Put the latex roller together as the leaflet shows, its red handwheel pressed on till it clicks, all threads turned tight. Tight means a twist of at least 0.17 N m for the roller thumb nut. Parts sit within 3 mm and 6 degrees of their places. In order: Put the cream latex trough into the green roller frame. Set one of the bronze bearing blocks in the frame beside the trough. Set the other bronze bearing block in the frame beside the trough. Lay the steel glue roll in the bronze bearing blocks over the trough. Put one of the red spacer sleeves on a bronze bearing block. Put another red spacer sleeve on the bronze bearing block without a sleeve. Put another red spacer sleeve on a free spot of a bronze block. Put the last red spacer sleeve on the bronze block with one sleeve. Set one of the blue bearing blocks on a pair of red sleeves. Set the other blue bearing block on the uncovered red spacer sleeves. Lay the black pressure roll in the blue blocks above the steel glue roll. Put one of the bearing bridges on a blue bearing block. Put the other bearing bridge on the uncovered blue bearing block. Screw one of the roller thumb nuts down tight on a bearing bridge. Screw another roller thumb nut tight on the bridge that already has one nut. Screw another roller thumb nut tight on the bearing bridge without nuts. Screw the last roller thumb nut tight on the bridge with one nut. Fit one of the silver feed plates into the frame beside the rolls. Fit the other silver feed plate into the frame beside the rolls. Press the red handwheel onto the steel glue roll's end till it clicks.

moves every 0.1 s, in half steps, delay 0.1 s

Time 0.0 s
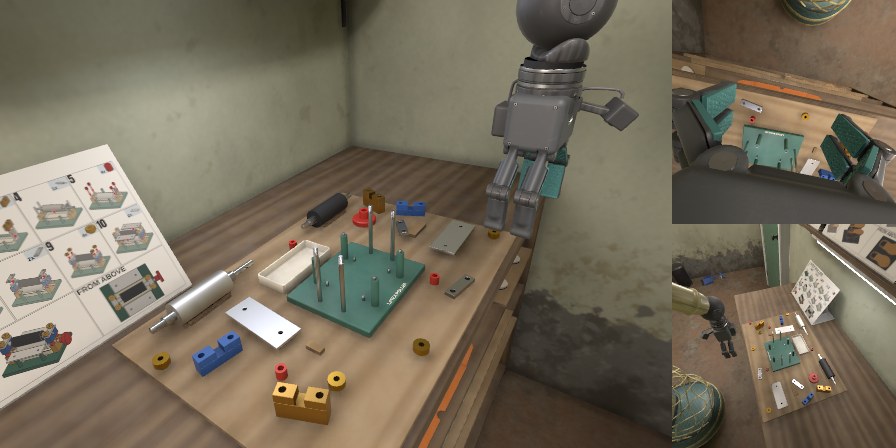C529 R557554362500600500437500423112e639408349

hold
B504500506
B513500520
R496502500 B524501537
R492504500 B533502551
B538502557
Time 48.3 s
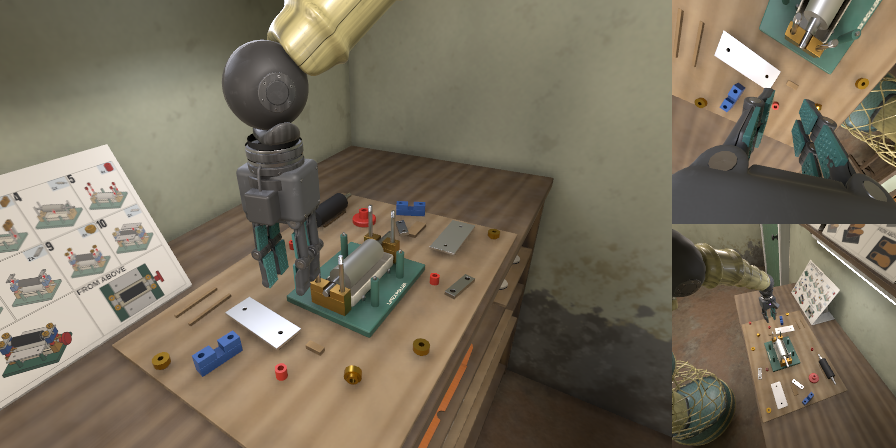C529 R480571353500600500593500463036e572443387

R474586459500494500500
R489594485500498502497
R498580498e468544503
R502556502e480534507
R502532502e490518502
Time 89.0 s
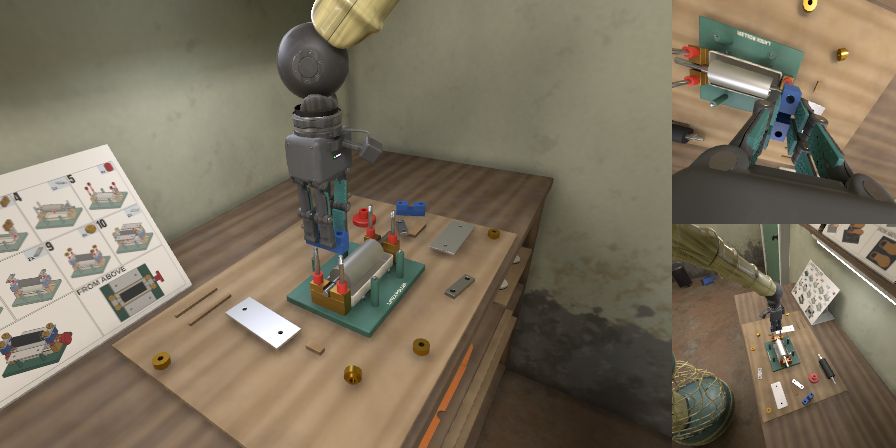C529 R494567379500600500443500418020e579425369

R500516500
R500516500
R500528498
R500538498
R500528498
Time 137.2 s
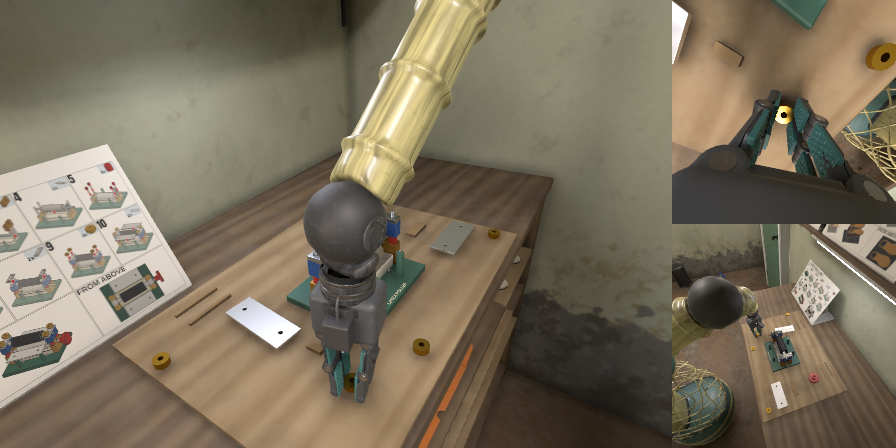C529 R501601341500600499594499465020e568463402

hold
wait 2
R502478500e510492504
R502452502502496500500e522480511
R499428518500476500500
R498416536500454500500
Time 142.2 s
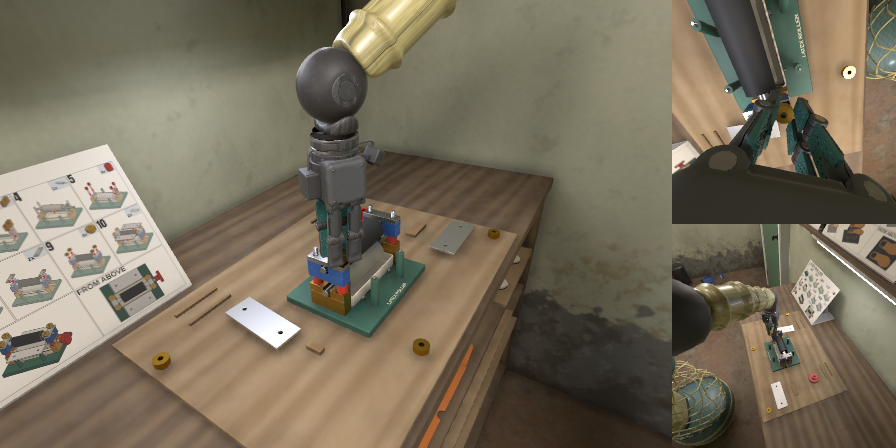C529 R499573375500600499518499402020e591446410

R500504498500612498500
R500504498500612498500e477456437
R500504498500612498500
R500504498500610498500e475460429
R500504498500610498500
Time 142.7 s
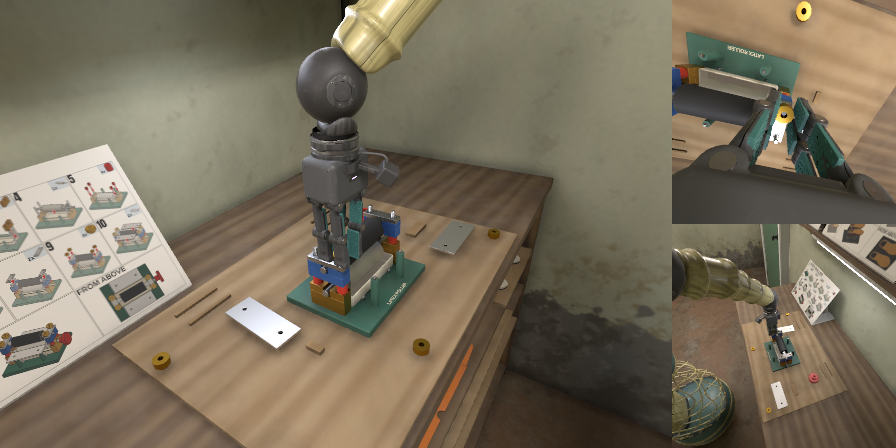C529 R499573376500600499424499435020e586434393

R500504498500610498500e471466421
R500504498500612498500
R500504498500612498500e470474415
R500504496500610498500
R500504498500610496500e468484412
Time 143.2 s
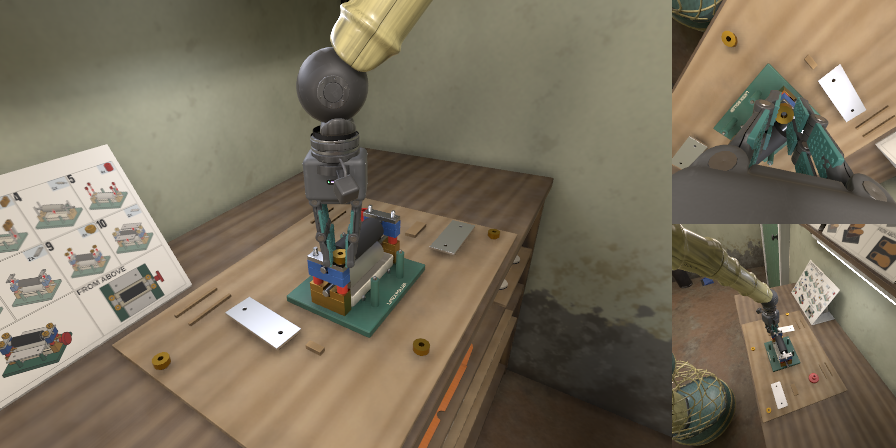C529 R499573376499600499406500533020e580426371

R500502498502584496500
R500502498502538498500
hold
R500502498
R500502498500500500510
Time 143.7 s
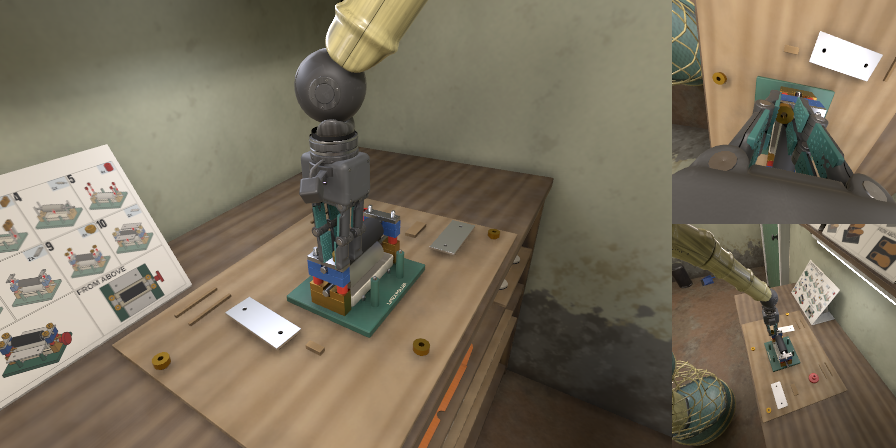C529 R498573376500600500424501566020e576424362

R500502498500496500507e501502512
R500502498500490500500
R500500502500462500500
R500500500500422500500
R500500500500398500500e527518579
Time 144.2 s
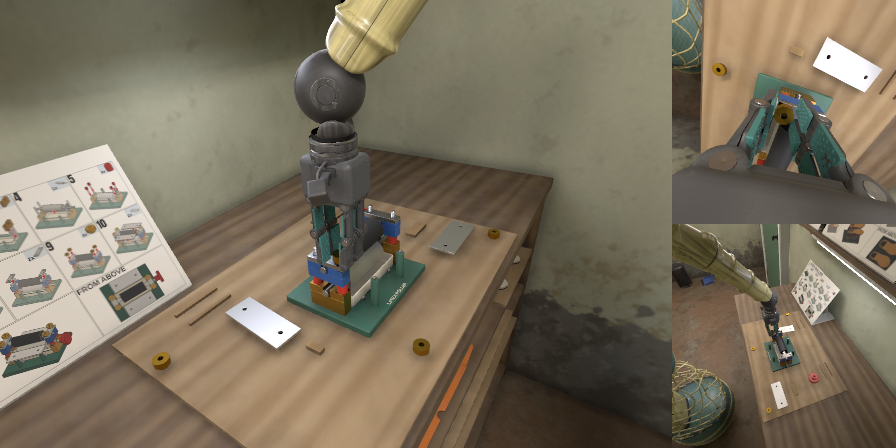C529 R498573375501600500408501539027e578425369

R500500500500392502500
R502500500498392502500
R500498498500392500500e526532583
R500500500500392500500
R500502502500392500500
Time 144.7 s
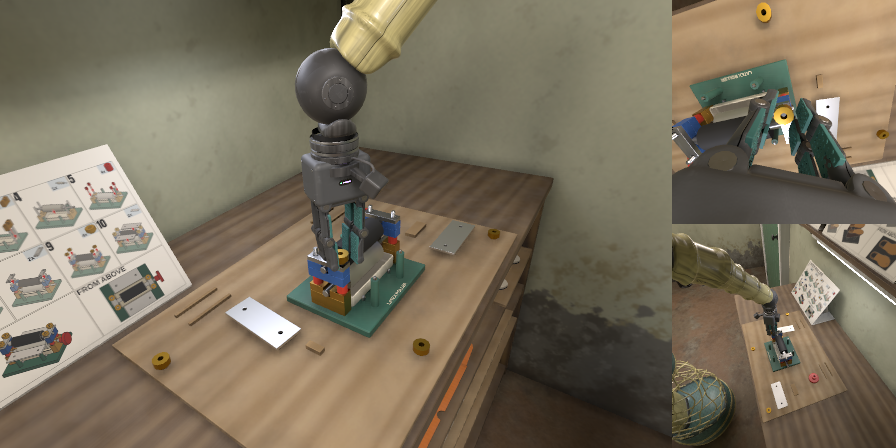C529 R499573375500600500419500441027e585433392

R500500500500392500500e523544571
R498498498500390500500
R500500500498392500500
R500502500498394502500e519548559
R500502498500392502500
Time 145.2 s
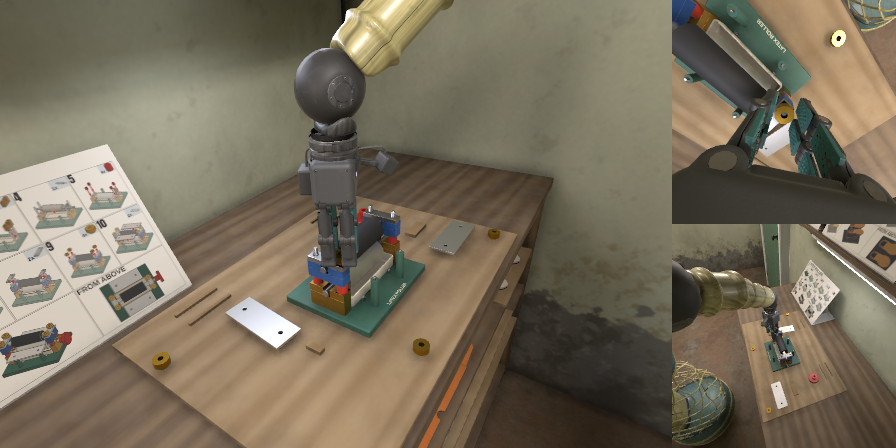C529 R498573376501600499510499400027e591446409

R500500498500392500500e514546549
R500500498500390500500
R500500500500390500500e512546543
R500500500500392500500
R500500498500392502500e511542532
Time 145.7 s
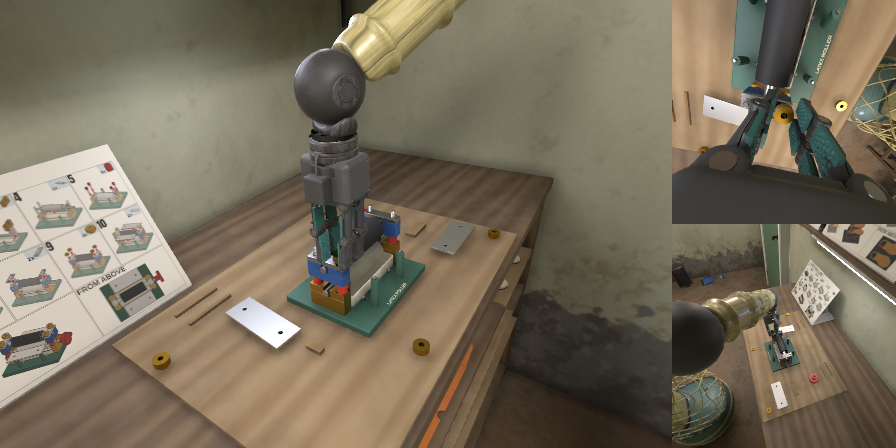C529 R499573376501600500590499457027e594457421

R500500498500392502500
R500500500500396500500e507538526
R500500498500396500500
R500502498500396500500e505534520
R500500498500396500500
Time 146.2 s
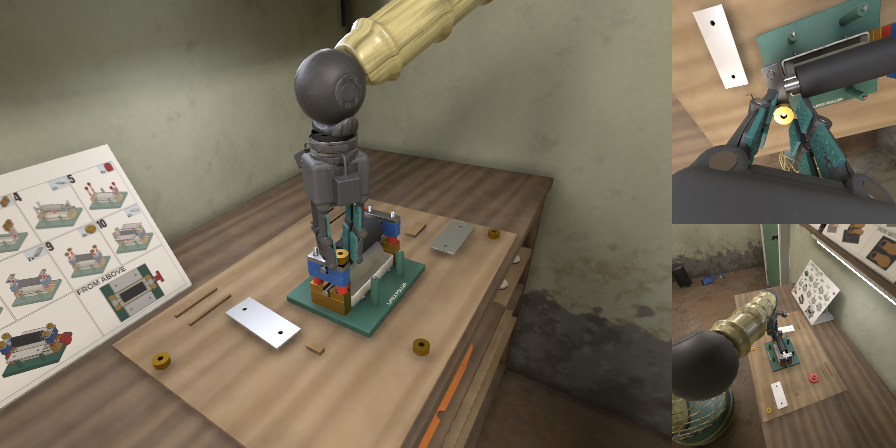C529 R499573375501600500584500554027e596467427

R500500500500398500500e505530518
R500500500500414500500
R500500500498454500500
R500500498500486500500
R500500498
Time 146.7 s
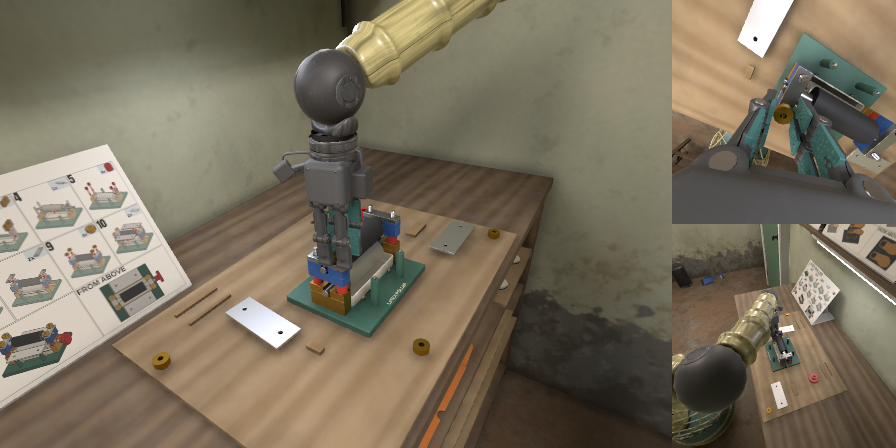C529 R499573375501600500539500592027e596472430

R500500498500500500483
hold
R500500500
hold
R500500500500518500500
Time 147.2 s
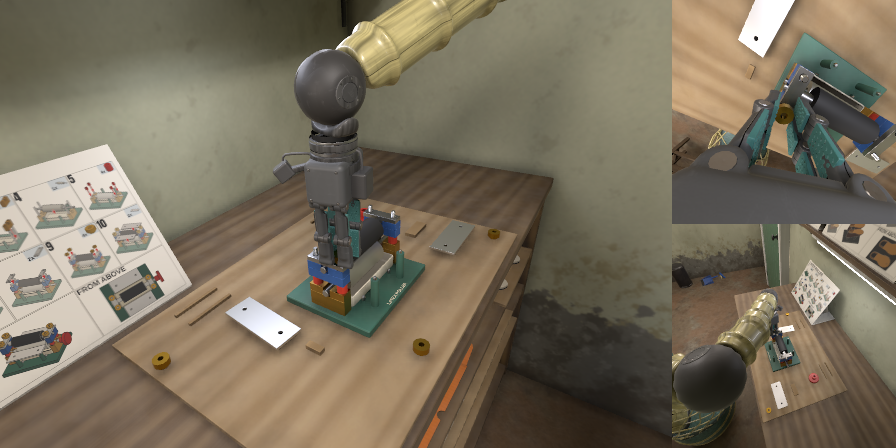C529 R498573375501600500539500592021e596472430

R500500500500558500500e500488494
R500500500500590500500
R500500500500602500500e495474484
R500500500500606500500
R500500500500606498500e493468480
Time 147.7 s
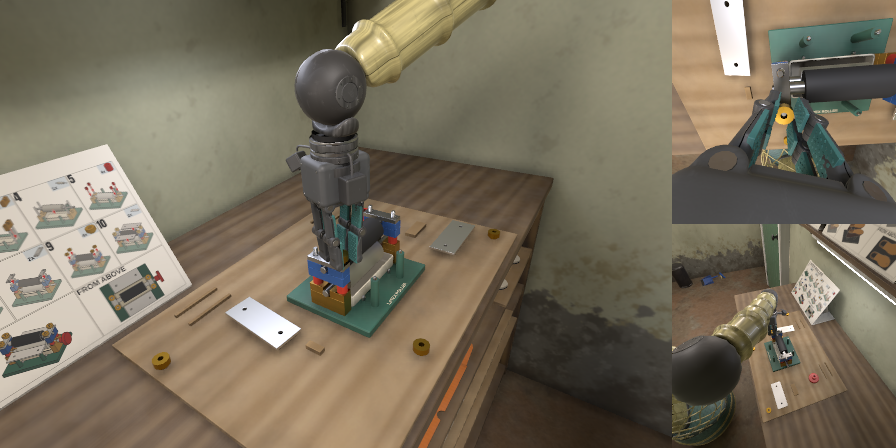C529 R499573375500600499593500537020e596466427

R500500500500604498500
R500500500502604498500e493464474
R500500500502606498500
R500498500500606498500e489460468
R500498500500608498500e489460468
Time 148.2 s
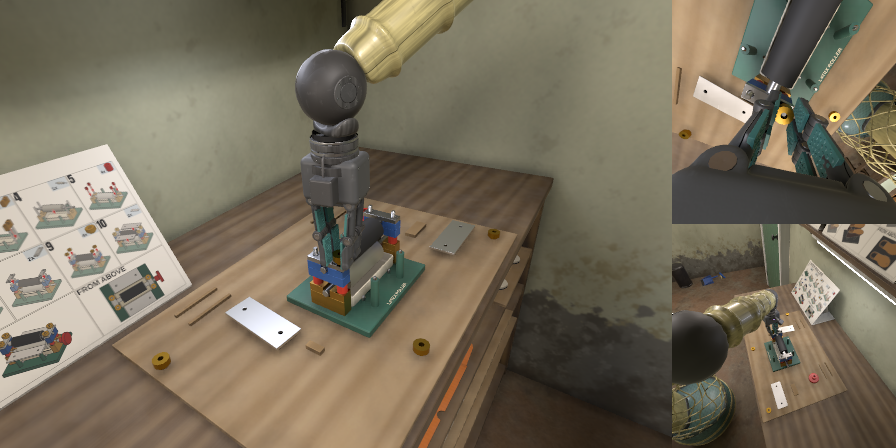C529 R499573375500600499581499442020e594456420

R500498500502610498500
R500498500502610498500e484456455
R500498500500610498500
R500498500500610498500e482454447
R500498500500610498500
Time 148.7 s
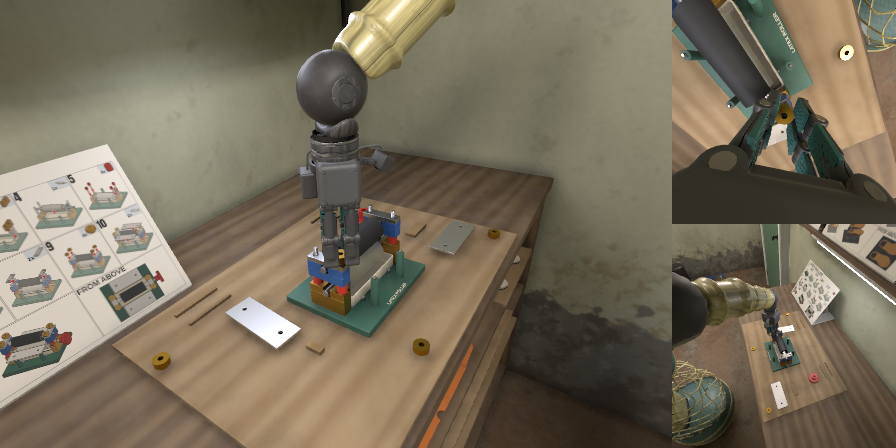C529 R499574375500600499490499400020e590444407

R500498500500610498500e481454439
R500498500500610498500
R500498500502610498500e477458429
R500498498502610498500
R500498498502608498500
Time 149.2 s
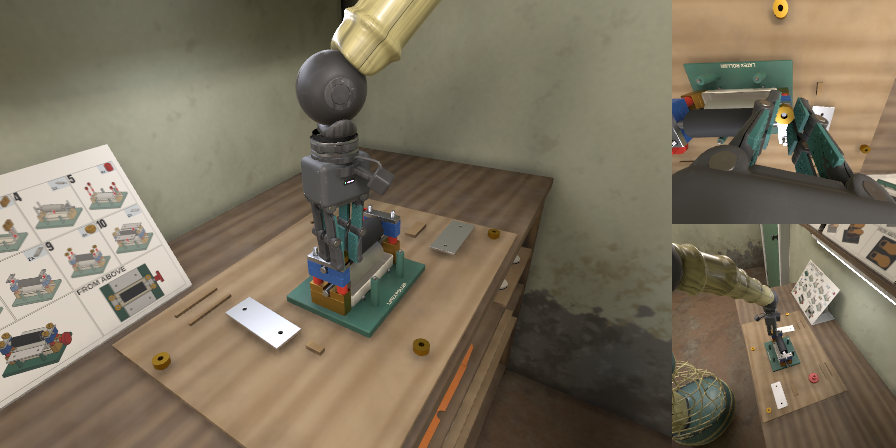C529 R499574376500600499409499459020e585432390

R500498500502608498500e472466417
R500498500502610498500
R500500500500610498500
R500500500502606498500e472482419
R500498500502568498500
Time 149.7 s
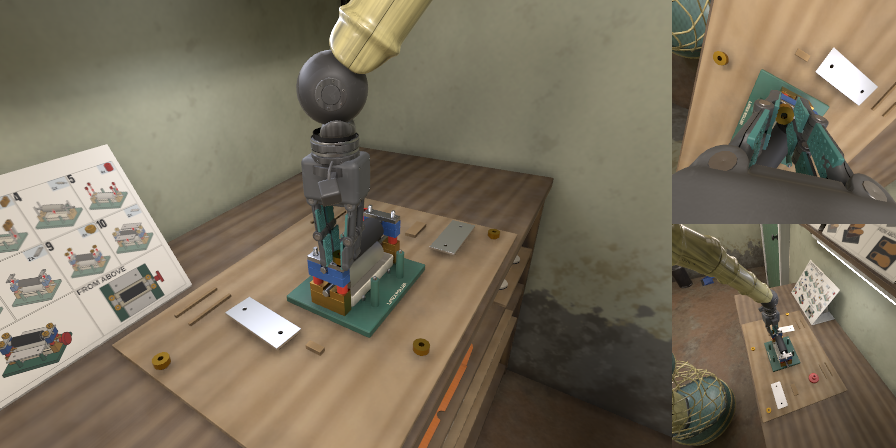C529 R499574376500600499418500557020e578425368

hold
R500498500500504498500
hold
R500498500500498498510
R500498500500494500507
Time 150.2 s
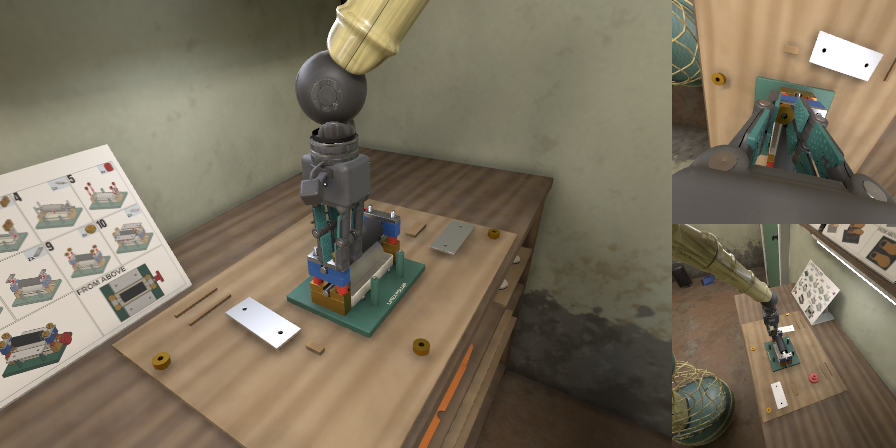C529 R498574376500600500424500566022e577425365

R502500500500484500500
R502500498500450498500
R500500498500412500500
R500500500500396500500e527522579
R500500500500392500500
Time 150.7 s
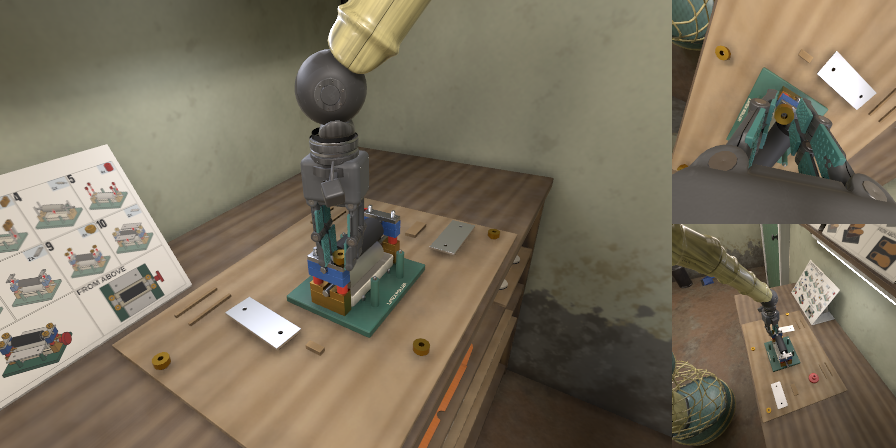C529 R499573375501600500401501513027e581428377

R500500500500392500500
R500500498500392500500e526536581
R500500498498392500500
R500500502498392502500
R500500500500390502500e521544569
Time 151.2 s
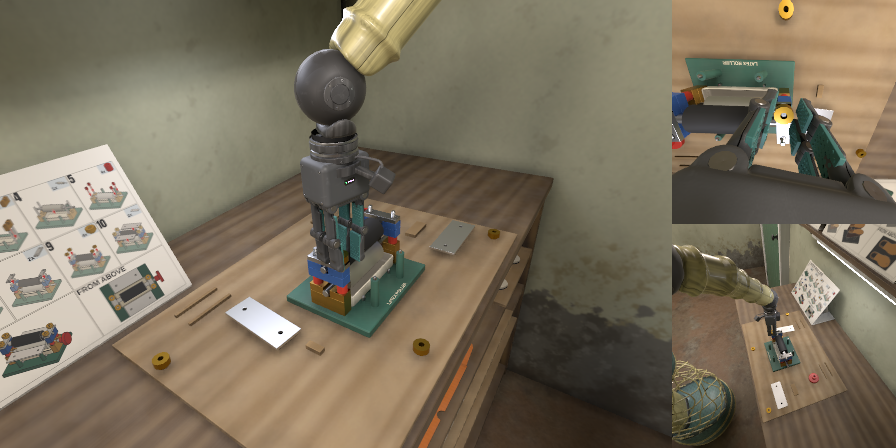C529 R499574376500600499438500422027e587437398

R500500498500392500500
R500500498500392500500e517548561
R500500500500392500500
R500500500500392500500e514548549
R500500498500392500500
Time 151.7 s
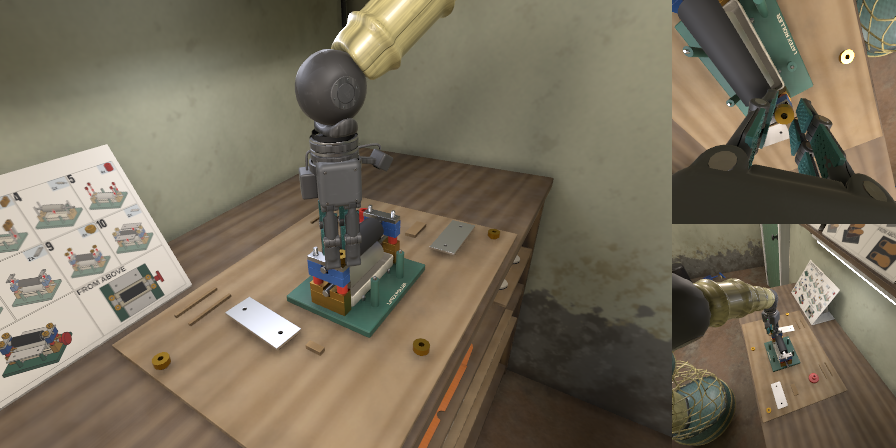C529 R499573376501600500535499407027e592450414

R498500500500390502500e514546543
R500500500498392502500
R500502498498392500500e510542534
R500500498500392500500
R500500498502394500500e507538526
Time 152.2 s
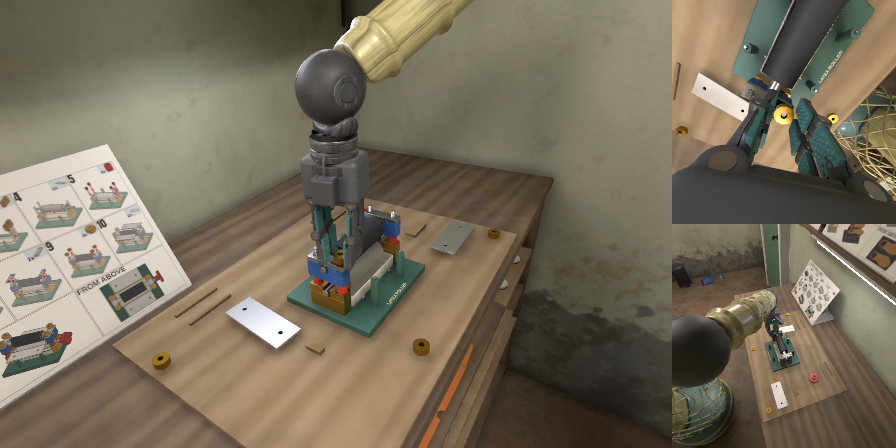C529 R498574376501600499598499483027e595461423

R500500498500394500500
R500502500500396500500
R500500500500396502500e507532520
R500500498500396500500
R500500500500398500500e505532518
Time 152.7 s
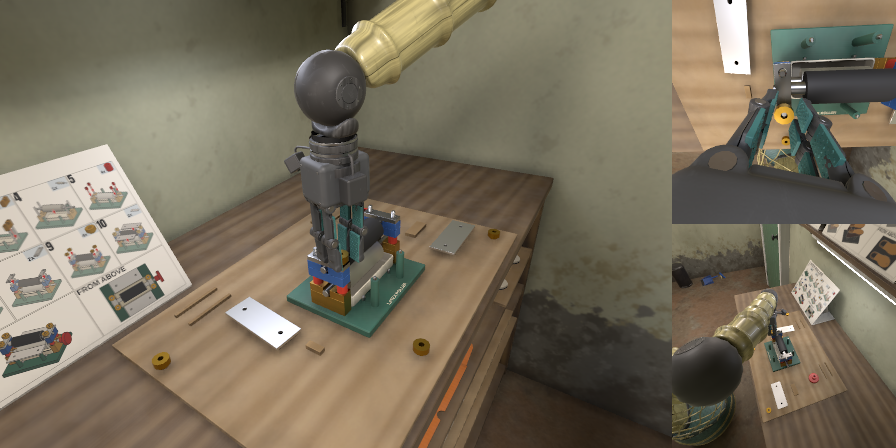C529 R499574375501600500568500573027e596470429

R500500498500424500500
R500500500500466500500
hold
R500498498500500500483
hold
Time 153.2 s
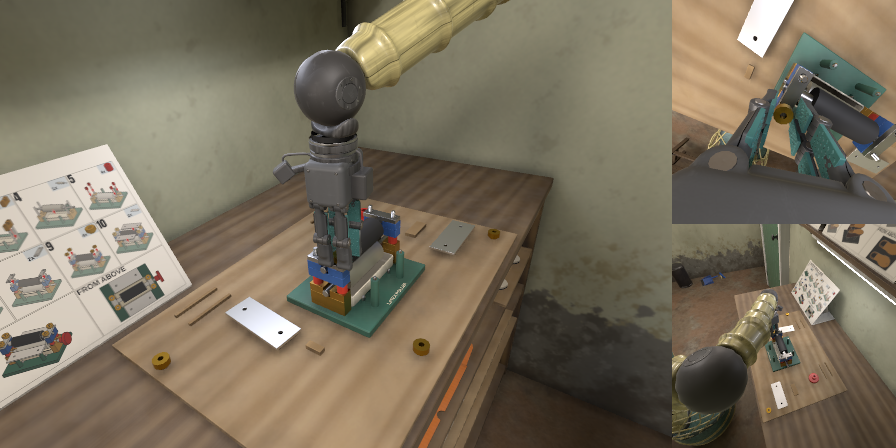C529 R498574375501600500539500592025e596473431

hold
R500500500
hold
R500500500500528500500
R500500500500570500500e498484492
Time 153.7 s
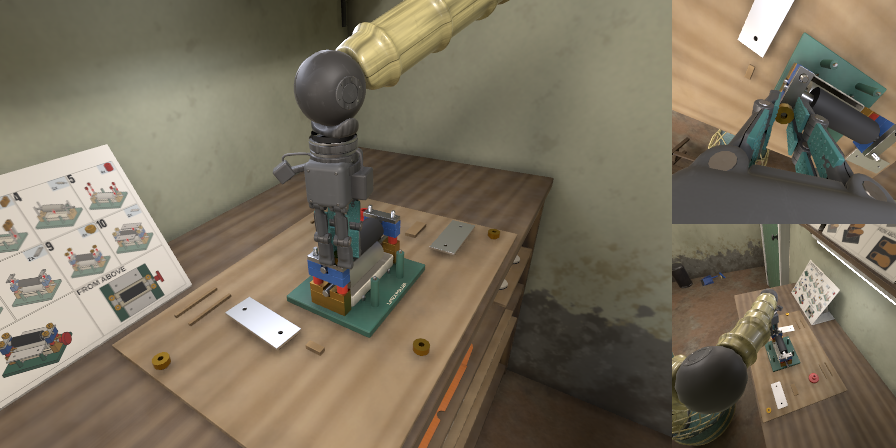C529 R498574375501600500547500588020e596472430

R500500500500596500500
R500500500500604500500e497472484
R500500500500606500500
R500500500500606500500e495468480
R500500500500606498500
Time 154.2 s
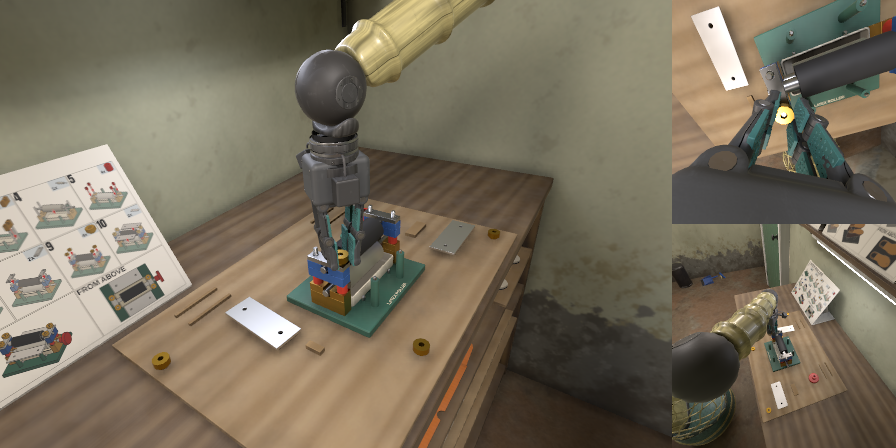C529 R499574375500600499599500512020e596464426

R500500500500604498500e491466476
R500500500502606498500
R500500500502608498500e489462469
R500500500500610498500
R500500500500610498500e488458461
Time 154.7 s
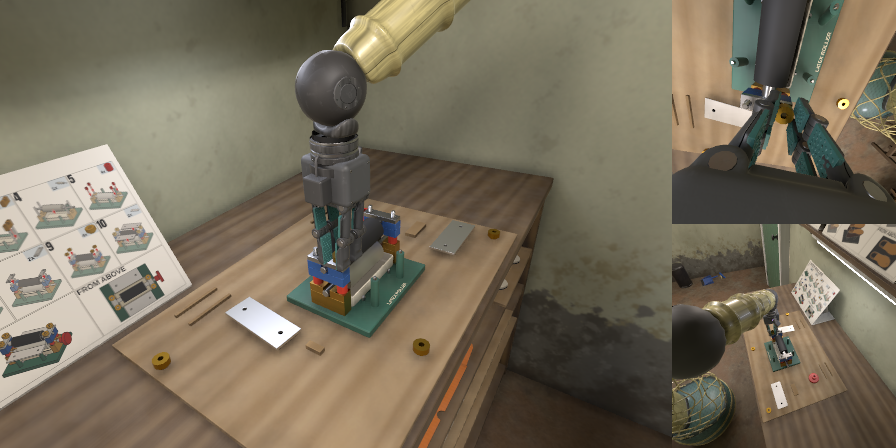C529 R499574375500600499570499429020e594456420

R500500500500610498500
R500500500500610498500e486454453
R500500500502608498500e484456451
R500500500502610498500
R500500500502610498500e479452435
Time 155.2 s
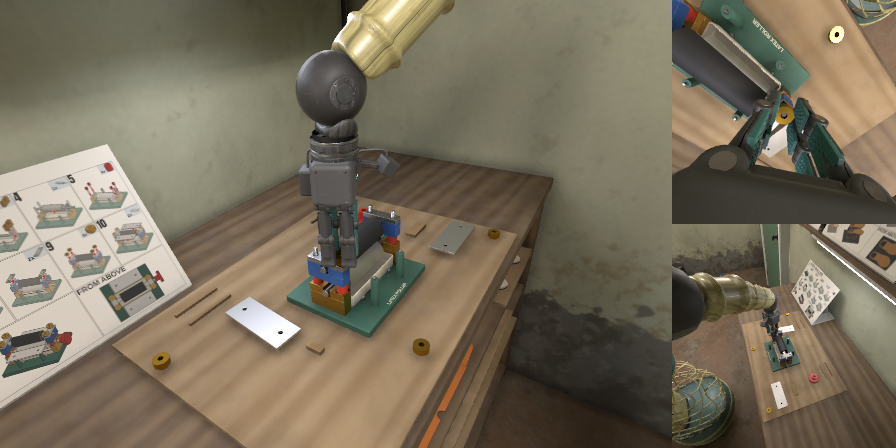C529 R499574376500600499464499407020e589442405

R500500500502612498500
R500500500502610498500e475456427
R500500500502610498500
R500500500500610498500
R500500500500608498500e473468421
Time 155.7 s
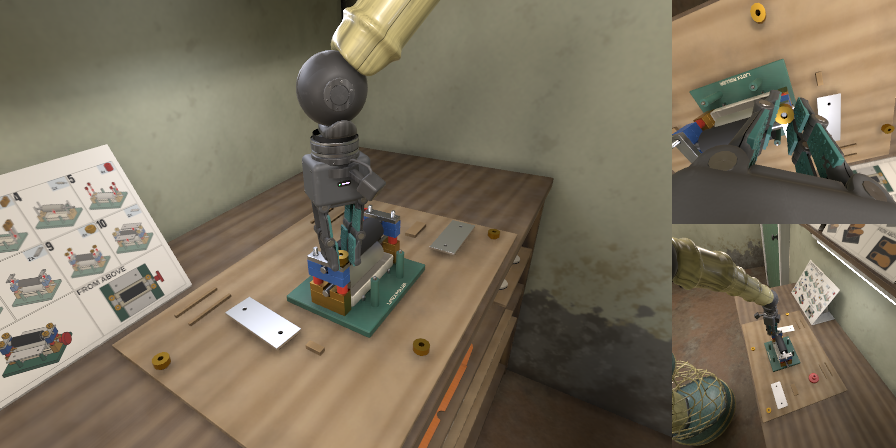C529 R499574376500600499401499485020e584431385

R500500500502610496500e472472419
R500500500502610496500
R500500500502596498500
R500500500502554498500
R500500500502516500500
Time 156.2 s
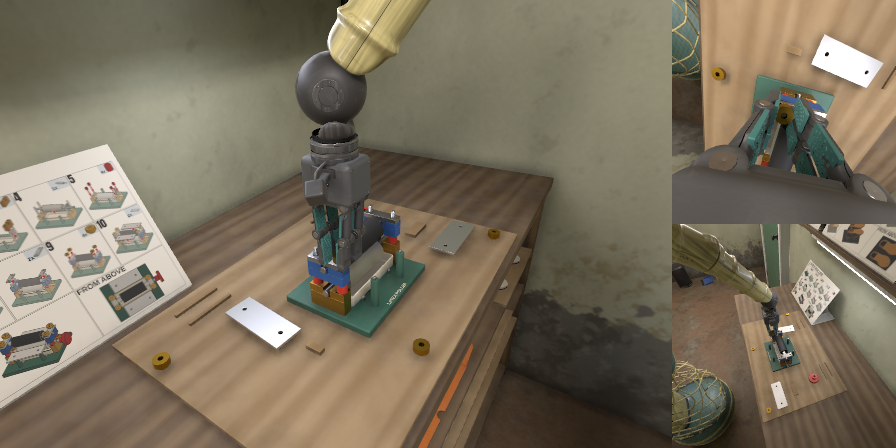C529 R498574376500600499424501565020e577425367

R502500500500502500500
hold
hold
R500500500500494500510
R500500500500480500507e507504518
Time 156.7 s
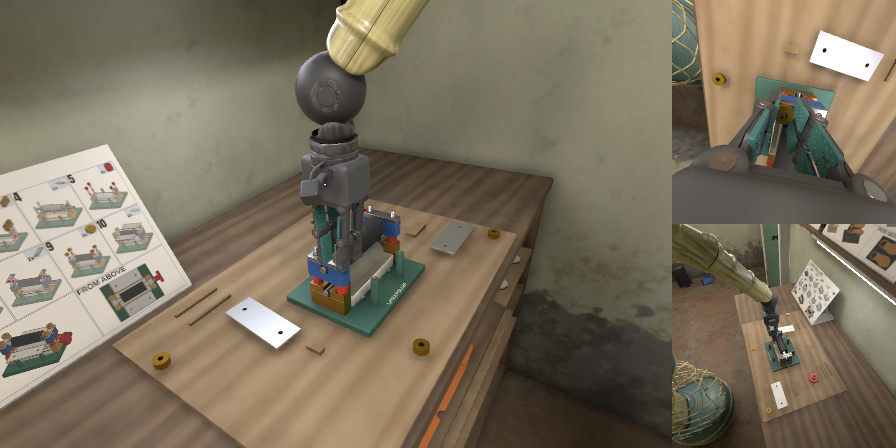C529 R499574376500600499424501565021e577425367

R500500500500444500500
R500500498500410500500e523516569
R500500500500396500500
R500498500500392500500e526528583
R500498500500392502500
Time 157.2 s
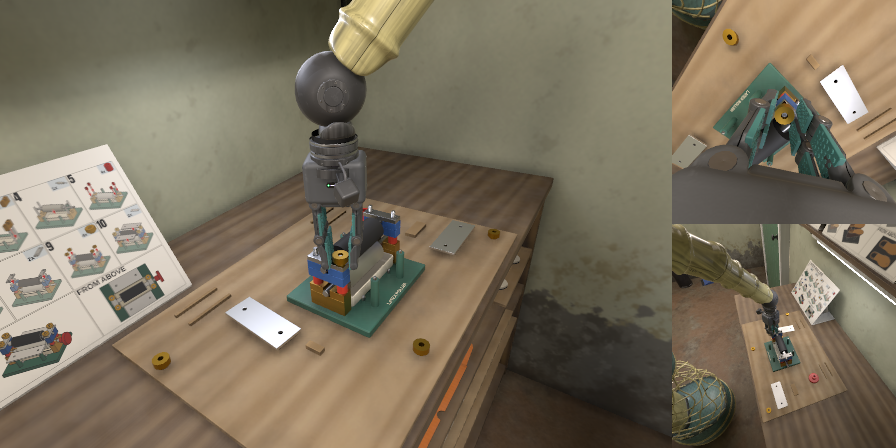C529 R499574376501600500400501491027e583430384

R500500500500392502500e527538579
R500500498500390500500
R500500500500392500500
R500500500498392500500e521548569
R500500498498392500500
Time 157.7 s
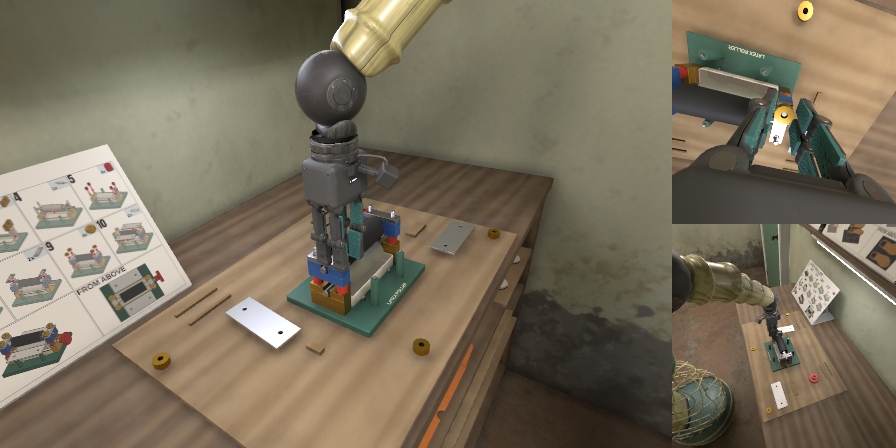C529 R499574376500600500448500415027e588438399

R500500500500392502500e517550559
R500500500500390502500
R500500498500390500500e514548549
R500500498500392500500
R500502500500392500500e510544538
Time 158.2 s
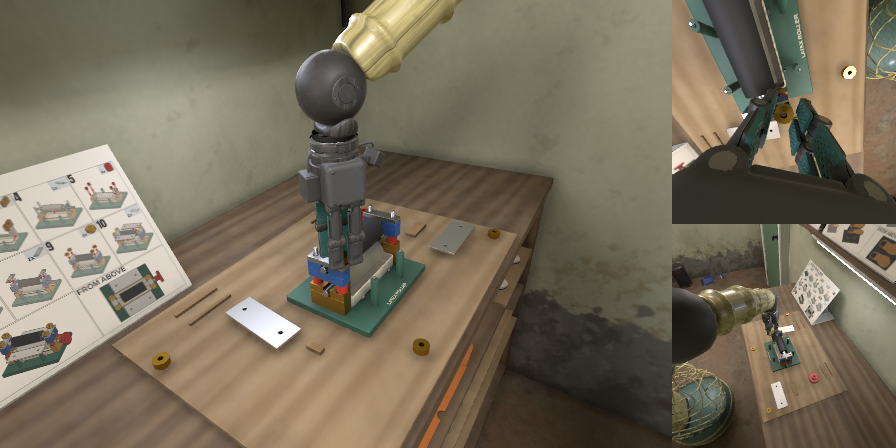C529 R499574375501600499556499417027e593454417

R500500500500392502500
R500500500500394502500e509540530
R500500498500396500500
R498500498500396500500e505538524
R498500498500396500500
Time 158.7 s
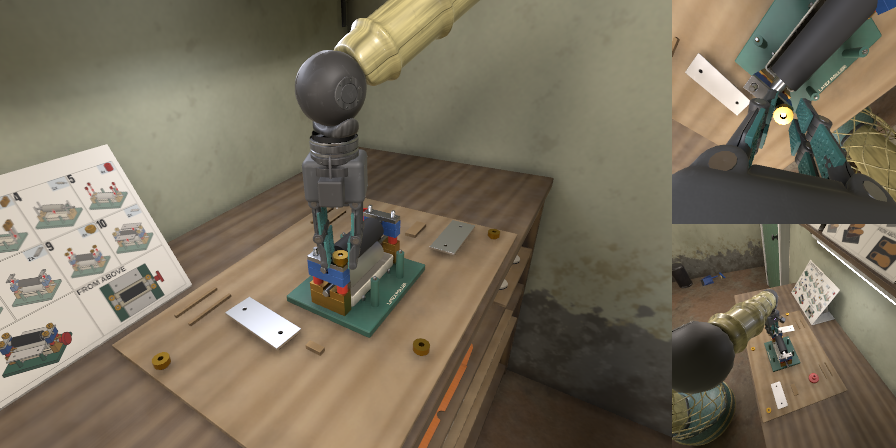C529 R498574375501600499600499504027e595464425

R500500500500398500500e505534520
R502500500500398500500
R500500498500396500500e507530518
R500500498500396502500
R500500498498424500500
